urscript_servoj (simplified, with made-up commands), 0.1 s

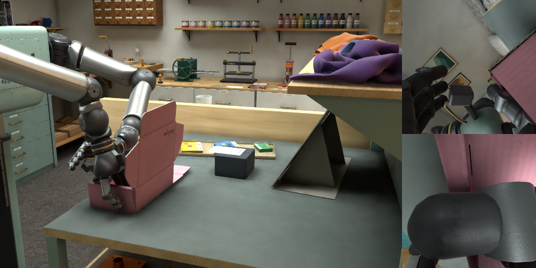R joints 100 26 -119 97 -59 -11 70, 608 -134 881, 32 0 -95, 1 100 0, 4, tips 0 -7 144, 23 14 144, 0 15 146, -23 15 146. L joints 68 33 -106 100 12 14 16, 505 -136 960, 13 -98 -12, 73 18 -66, 52, tips 0 33 144, 23 -36 146, 0 -36 147, -23 -36 146. Torso joints 736. Base. Camera 1223 -973 1352, -40 88 -26, 91 41 0
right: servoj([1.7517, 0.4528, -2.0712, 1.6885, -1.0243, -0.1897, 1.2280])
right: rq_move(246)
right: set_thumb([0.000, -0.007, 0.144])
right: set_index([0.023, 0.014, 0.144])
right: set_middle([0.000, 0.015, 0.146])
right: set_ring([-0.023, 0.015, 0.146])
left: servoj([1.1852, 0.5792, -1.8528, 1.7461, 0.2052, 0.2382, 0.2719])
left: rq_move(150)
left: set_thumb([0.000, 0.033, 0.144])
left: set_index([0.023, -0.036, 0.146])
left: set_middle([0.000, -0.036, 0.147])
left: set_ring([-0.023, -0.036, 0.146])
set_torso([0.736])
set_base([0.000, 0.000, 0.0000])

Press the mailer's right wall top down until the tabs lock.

right: servoj([1.7505, 0.4543, -2.0702, 1.6889, -1.0252, -0.1885, 1.2276])
right: rq_move(255)
right: set_thumb([0.000, 0.000, 0.141])
right: set_index([0.023, 0.008, 0.142])
right: set_middle([0.000, 0.012, 0.145])
right: set_ring([-0.023, 0.008, 0.144])
left: servoj([1.1656, 0.5698, -1.8584, 1.7224, 0.1975, 0.2503, 0.2905])
left: rq_move(98)
left: set_thumb([0.000, 0.059, 0.144])
left: set_index([0.023, -0.037, 0.146])
left: set_ring([-0.023, -0.035, 0.146])
set_base([0.000, 0.000, -0.0001])
